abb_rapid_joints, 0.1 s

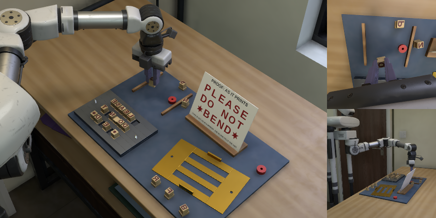R joints -48 99 96 92 81 83 -48, 791 19 76, 1 0 -100, 8 -100 0, 16. Torso joints 599. Base. Camera -46 -636 1036, 56 41 -72, 59 -81 0
MoveAbsJ [-47.8,99.2,96.0,92.4,81.4,83.3,-48.0], vmax, fine, tool0;
g_MoveTo 15.8;
Set_torso [598.9];
Set_base [0.0,0.0,0.0];

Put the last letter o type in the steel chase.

MoveAbsJ [-57.3,102.2,96.5,106.4,80.0,80.2,-82.1], vmax, fine, tool0;
g_MoveTo 0.0;
Set_base [0.2,0.0,0.0];
